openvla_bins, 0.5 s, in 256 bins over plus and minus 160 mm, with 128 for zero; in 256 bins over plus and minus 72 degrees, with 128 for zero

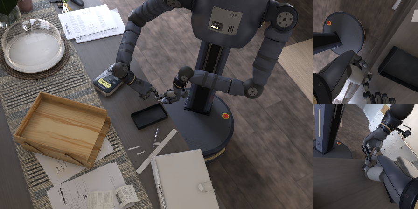R -62 -45 1766, 2 58 81, 98 13 -12, 0, tips 33 78 94, 29 110 122, 6 40 64, -10 38 59, -22 37 55. L 25 -21 1769, -86 32 40, -51 -46 -73, 14, tips 15 -26 125, 15 -66 126, 6 -44 74, -10 -40 66, -21 -39 60. Camera 1433, 7 -57 -82

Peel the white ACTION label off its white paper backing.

120 129 127 128 131 136 0 128 128 128 128 128 127 128 128 128 128 128 128 128 128 128 128 128 128 128 128 128 0 128 126 128 128 128 128 128 128 128 128 128 128 128 128 128
